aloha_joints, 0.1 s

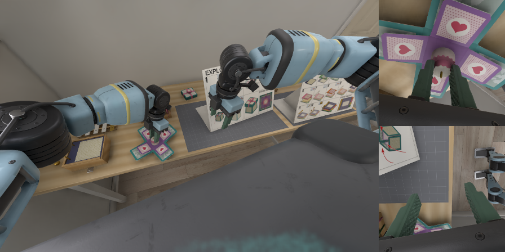R joints 124 57 -103 124 -85 84 -29, 399 -246 1002, 0 0 -100, -100 -9 0, 64. L joints 109 -6 -114 59 101 -88 -1, 499 9 870, -15 30 -94, -90 -43 0, 23. Torso joints 457. Base. Head -22 53. Camera 152 -27 1365, 56 -22 -79, -37 -93 0
[1.895, -0.102, -1.991, 1.036, 1.763, -1.538, -0.022, 0.21, 2.166, 0.993, -1.803, 2.168, -1.480, 1.470, -0.510, 0.58, 0.457, 0.000, 0.000, 0.000, -0.379, 0.919]

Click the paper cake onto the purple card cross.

[1.874, -0.133, -1.970, 0.980, 1.794, -1.564, 0.092, 0.18, 2.166, 0.993, -1.804, 2.168, -1.480, 1.470, -0.509, 0.58, 0.457, 0.000, 0.000, 0.000, -0.377, 0.917]
